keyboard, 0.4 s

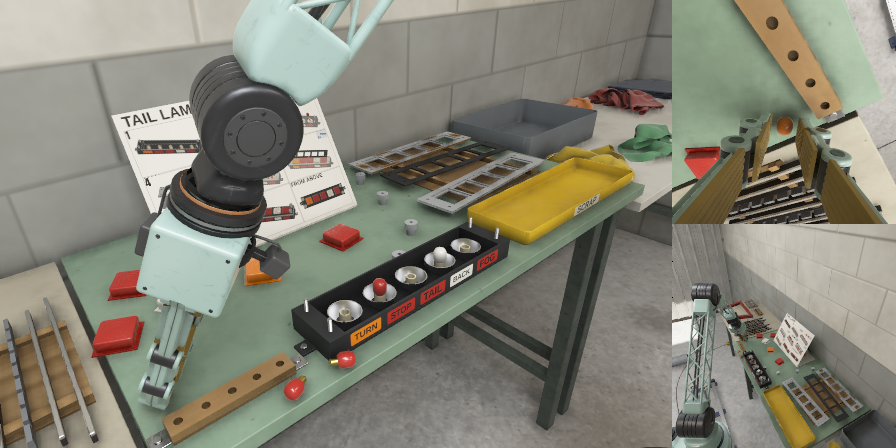R -227 405 402, -42 91 2, -5 0 -100, 32. Base. Camera 444, -2 46 89, 100 5 0

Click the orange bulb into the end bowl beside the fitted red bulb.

> f9 x17
